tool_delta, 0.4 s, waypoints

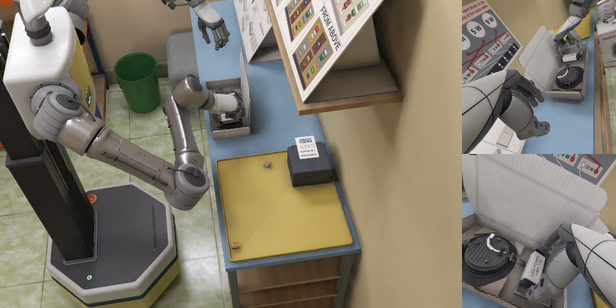R -83 1327 1270, 5 97 22, 99 -7 9, 52, tips 11 3 134, 17 94 136, 7 48 68, -11 47 60. L -141 1235 1555, 6 100 -6, -74 9 67, 40, tips 14 -23 134, 25 -79 136, 6 -79 136, -11 -79 132. Base. Camera 2170, -5 77 64, 100 6 0

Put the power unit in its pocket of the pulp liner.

R494494503499501500485t501515500i501486500m500500500r500499500 L499501500500500500501t500500500m501500500r500500500 B500500500
